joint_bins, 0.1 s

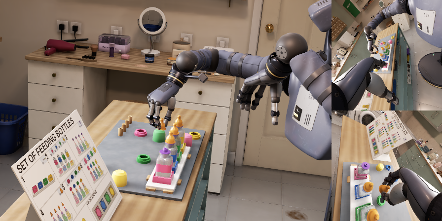R joints 83 60 -74 118 70 -70 36, 521 -199 171, 0 -1 -100, 92 40 0, 17, tips 14 30 124, 24 63 125, 6 62 124, -10 43 56, -22 42 51. L joints 95 64 -55 115 127 -90 -21, 370 200 342, 0 0 -100, -9 100 0, 96, tips 15 12 123, 21 -106 124, 4 -106 125, -13 -107 122, -28 -104 102. Torso joints 661. Camera 1022 1429 784, -29 -91 -32, -96 28 7

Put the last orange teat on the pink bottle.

131 115 129 125 126 122 135 6 128 128 128 128 128 128 128 128 128 128 128 128 128 128 128 128 128 128 128 128 128 128 255 128 128 128 128 128 128 128 128 128 128 128 128 128 128 128 128
